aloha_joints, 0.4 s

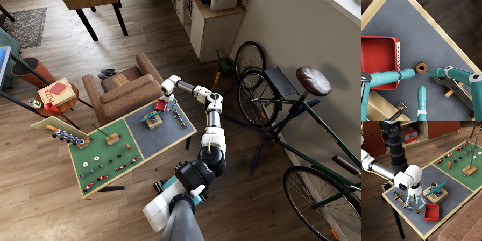R joints 62 51 -72 65 -105 78 6, 597 -372 59, 0 0 -100, -99 -13 0, 29, tips 0 -21 198, 18 10 197, -17 10 197. Torso joints 403. Camera 37 -48 1166, 33 -26 -91, -63 -78 0
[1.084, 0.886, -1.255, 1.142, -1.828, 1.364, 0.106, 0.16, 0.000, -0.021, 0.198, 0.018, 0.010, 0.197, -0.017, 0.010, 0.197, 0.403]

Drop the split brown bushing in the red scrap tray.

[1.075, 0.874, -1.256, 1.112, -1.829, 1.347, 0.088, 0.19, 0.000, -0.024, 0.200, 0.021, 0.011, 0.200, -0.020, 0.012, 0.199, 0.403]
